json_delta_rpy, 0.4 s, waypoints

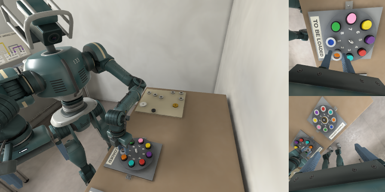R 476 -272 1165, 0 0 -100, -18 -98 0, 110. L 462 -6 941, -1 0 -100, 99 12 0, 32. Base. Camera 866 -233 1542, -58 59 -56, 75 66 -9

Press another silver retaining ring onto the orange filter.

{"right": {"position": {"x": -0.2, "y": 0.2, "z": -0.1}}, "left": {"position": {"x": 6.0, "y": -9.7, "z": -11.3}, "rotation": {"roll": -0.3, "pitch": -0.3, "yaw": 0.0}, "grip": 0.20}, "base": {"forward": 0.0, "left": 0.2, "turn_left": 0.0}}
